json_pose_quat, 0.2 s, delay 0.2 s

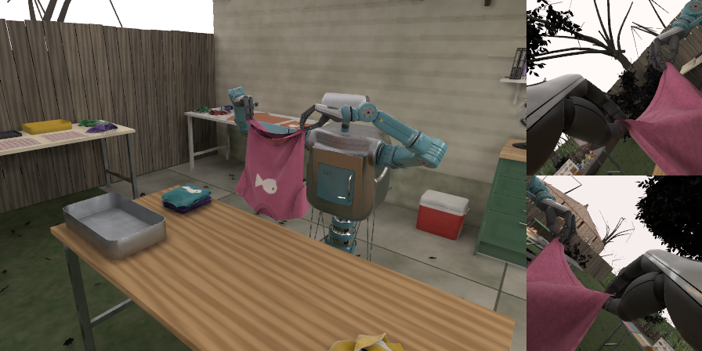R 549 -208 1317, 41 56 -72, 42 58 70, 0, tips 15 42 123, 21 55 125, 4 54 124. L 546 62 1318, 40 -57 -72, -41 59 -69, 0, tips 16 -42 123, 22 -55 125, 4 -54 124. Base. Camera 1584 734 1576, -72 -60 -34, -65 76 2
{"right": {"position": [0.549, -0.208, 1.317], "rotation": [0.118, 0.286, 0.881, 0.358], "gripper": 0.000, "thumb": [0.015, 0.042, 0.123], "index": [0.021, 0.055, 0.125], "middle": [0.004, 0.054, 0.124]}, "left": {"position": [0.546, 0.062, 1.318], "rotation": [0.113, -0.275, 0.886, -0.357], "gripper": 0.000, "thumb": [0.016, -0.042, 0.123], "index": [0.022, -0.055, 0.125], "middle": [0.004, -0.054, 0.124]}, "base": [0.000, 0.000, 0.000]}

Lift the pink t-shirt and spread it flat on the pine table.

{"right": {"position": [0.508, -0.192, 1.308], "rotation": [0.106, 0.269, 0.892, 0.347], "thumb": [0.016, 0.050, 0.120], "index": [0.021, 0.048, 0.122], "middle": [0.004, 0.053, 0.123]}, "left": {"position": [0.504, 0.082, 1.309], "rotation": [0.101, -0.265, 0.894, -0.346], "thumb": [0.016, -0.051, 0.120], "index": [0.021, -0.048, 0.122], "middle": [0.004, -0.053, 0.124]}}
